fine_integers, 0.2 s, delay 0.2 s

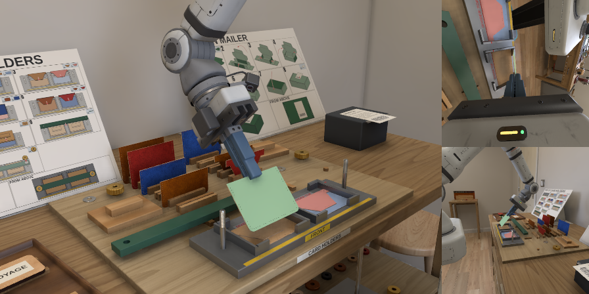R 449 134 936, -65 14 -75, -73 15 67, 0. Base. Camera 101 644 1191, 59 -74 -33, -79 -62 -2
44936,13376,93596,16273,-20000,-7663,32,0,0,0

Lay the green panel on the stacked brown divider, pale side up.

44349,13559,91947,16274,-19996,-7664,3,4,0,0
